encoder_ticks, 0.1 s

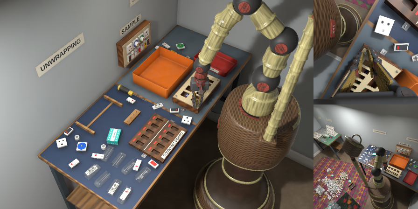R joints 9 -5 46 124 1 15 64, 333 -47 65, 0 0 -100, 97 26 0, 16. Torso joints 255. Base. Camera 248 1228 1474, 16 -64 -75, -97 -24 0
2154,1988,2570,3463,2063,2216,2780,16,255,0,0,2048

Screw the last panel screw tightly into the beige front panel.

2149,1987,2572,3457,2060,2223,2447,16,255,0,0,2048
